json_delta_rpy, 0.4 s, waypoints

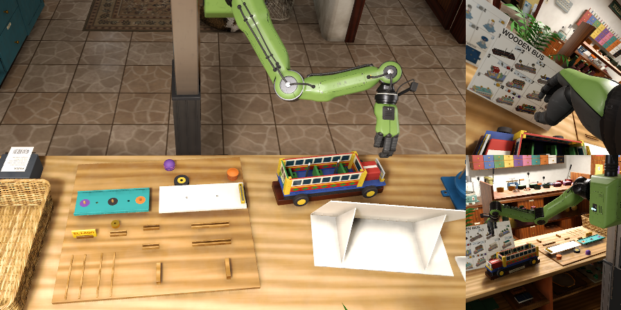R 472 -592 265, 1 -7 -100, -17 -98 7, 30, tips 15 24 124, 24 69 125, 7 69 125, -10 40 66. Base. Camera -97 -1476 1172, 9 69 -72, 100 -9 4

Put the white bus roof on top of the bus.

{"arm": {"position": {"x": 0.0, "y": -0.4, "z": -0.3}, "rotation": {"roll": 0.1, "pitch": 0.0, "yaw": 0.0}, "thumb": {"thumb_x": 0.1, "thumb_y": 0.3, "thumb_z": 0.0}, "index": {"index_x": 0.0, "index_y": 0.1, "index_z": 0.0}, "middle": {"middle_x": 0.0, "middle_y": -0.4, "middle_z": 0.0}, "ring": {"ring_x": 0.0, "ring_y": 0.5, "ring_z": 0.1}}, "base": {"forward": -76.3, "left": 0.5, "turn_left": -0.8}}
